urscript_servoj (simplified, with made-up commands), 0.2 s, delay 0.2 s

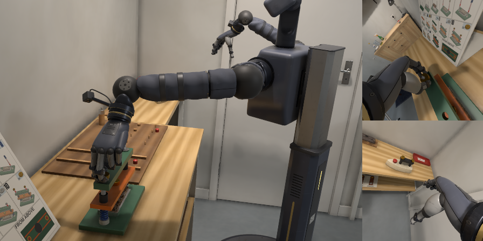R joints 89 65 -61 107 -106 88 -142, 540 -324 279, 0 0 -100, 100 1 0, 96, tips 15 -12 123, 21 106 124, 4 106 125, -13 107 122, -28 104 102. L joints 70 124 -81 81 65 -74 79, 97 837 159, -1 1 -100, 41 -91 -1, 18, tips 23 -29 124, 24 -63 126, 6 -62 124, -10 -41 57, -22 -42 51. Torso joints 673. Base. Camera -587 1397 621, 59 -74 -33, -77 -64 6
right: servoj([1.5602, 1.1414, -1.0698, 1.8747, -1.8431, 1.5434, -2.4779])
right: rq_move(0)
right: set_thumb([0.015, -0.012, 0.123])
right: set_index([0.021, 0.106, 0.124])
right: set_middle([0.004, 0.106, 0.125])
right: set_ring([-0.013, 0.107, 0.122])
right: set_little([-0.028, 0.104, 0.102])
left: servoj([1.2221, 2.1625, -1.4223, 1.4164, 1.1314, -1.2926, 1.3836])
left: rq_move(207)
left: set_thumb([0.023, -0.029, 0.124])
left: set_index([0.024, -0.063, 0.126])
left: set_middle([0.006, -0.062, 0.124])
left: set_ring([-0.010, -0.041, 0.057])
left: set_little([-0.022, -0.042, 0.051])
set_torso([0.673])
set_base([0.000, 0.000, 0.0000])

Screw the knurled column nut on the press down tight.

right: servoj([1.5597, 1.1448, -1.0689, 1.8765, -1.8417, 1.5419, -2.4787])
left: servoj([1.2335, 2.1860, -1.4302, 1.4337, 1.1406, -1.2514, 1.3214])
left: rq_move(245)
left: set_thumb([0.010, -0.059, 0.111])
left: set_index([0.021, -0.045, 0.119])
left: set_middle([0.006, -0.051, 0.119])
left: set_ring([-0.010, -0.043, 0.056])
left: set_little([-0.021, -0.041, 0.051])
set_base([0.000, 0.000, 0.0006])
